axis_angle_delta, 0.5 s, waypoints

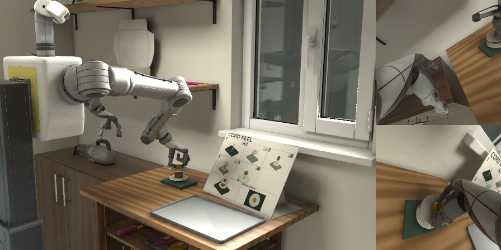R 691 -16 85, 0 2 -100, 82 -58 -1, 12, tips 16 31 122, 20 71 123, 7 49 67, -11 46 60. L 517 289 218, 0 0 -100, -99 -12 0, 104, tips 9 11 133, 26 -112 135, 7 -113 135, -11 -43 71. Base. Camera -704 -1446 673, 70 69 -19, 70 -72 -1

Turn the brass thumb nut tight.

right position: 0.0 0.0 0.1; rotation: 0.01 0.02 -1.00 11.5; gripper: 0.0; thumb: 0.2 2.1 -0.8; index: 0.2 -1.9 -0.9; middle: 0.0 -0.1 0.0; ring: 0.0 0.0 0.0
left position: 0.0 0.0 0.0; thumb: 0.0 0.0 0.0; index: 0.0 0.0 0.1; middle: 0.0 0.1 -0.1; ring: 0.0 0.0 0.0
base: 0.0 0.0 0.0
